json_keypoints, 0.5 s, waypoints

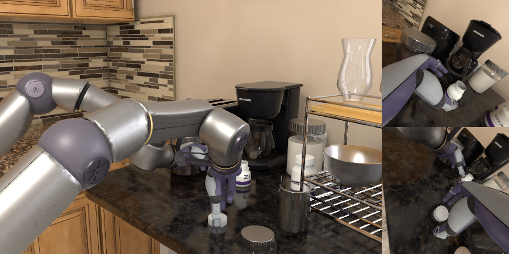R 633 56 29, 1 1 -100, 51 86 1, 73, tips 17 4 137, 26 94 138, 6 93 138, -11 31 88. L 749 252 70, 86 -28 -41, -31 -95 -1, 80, tips 17 -5 137, 27 -101 138, 6 -100 137, -11 -31 87. Camera 253 -624 413, 41 88 -23, 91 -42 0
{"right": {"points": [632.3, 55.0, 148.8, 609.8, 15.4, 28.3, 657.1, 95.8, 29.3], "thumb": [17.0, 3.7, 136.8], "index": [26.3, 93.5, 138.2], "middle": [5.5, 93.3, 137.9], "ring": [-10.9, 30.9, 88.4]}, "left": {"points": [644.9, 286.0, 119.8, 733.1, 204.9, 69.6, 764.4, 299.3, 70.4], "thumb": [16.8, -4.7, 137.2], "index": [27.1, -101.2, 138.4], "middle": [5.5, -100.1, 137.5], "ring": [-10.9, -30.6, 87.3]}}

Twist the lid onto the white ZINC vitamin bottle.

{"right": {"points": [632.4, 54.7, 138.9, 613.8, 21.6, 18.5, 653.5, 89.2, 19.3], "thumb": [17.0, 12.1, 136.9], "index": [26.1, 86.4, 138.2], "middle": [5.5, 84.3, 138.0], "ring": [-11.0, 30.6, 88.1]}, "left": {"points": [645.4, 287.6, 119.0, 737.3, 217.7, 68.9, 761.1, 289.6, 69.5], "thumb": [16.9, -15.3, 136.7], "index": [26.3, -95.0, 138.3], "middle": [5.5, -91.3, 137.2], "ring": [-10.9, -29.8, 85.0]}}
